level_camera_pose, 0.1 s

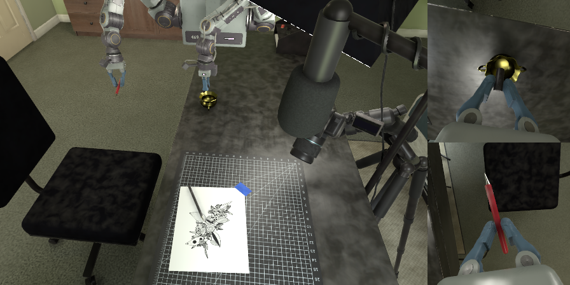R -402 644 1020, 3 94 -34, -100 0 -8, 9. L -30 659 1027, 0 100 0, 21 0 98, 13. Base. Camera 770, 0 70 72, 100 0 0
R399661505503594466400500492009 L492665507500600500521500598013 B500500500

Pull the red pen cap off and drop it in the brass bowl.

R400661505503594466400500492000 L493665507500600500521500598000
